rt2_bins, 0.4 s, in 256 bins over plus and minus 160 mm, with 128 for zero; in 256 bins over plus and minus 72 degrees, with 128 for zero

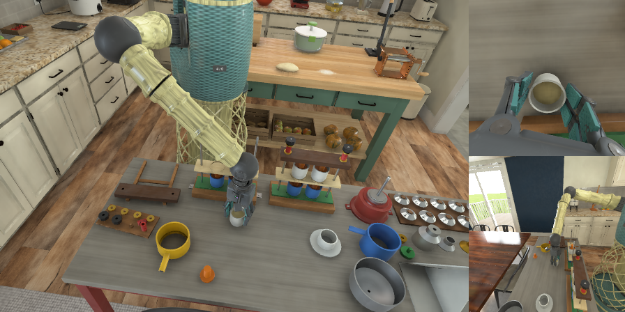R 776 -13 886, 0 0 -100, -60 -80 0, 62. Camera 1343 -193 1674, -73 19 -66, 19 98 7

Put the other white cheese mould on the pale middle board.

0 128 128 134 128 128 128 142
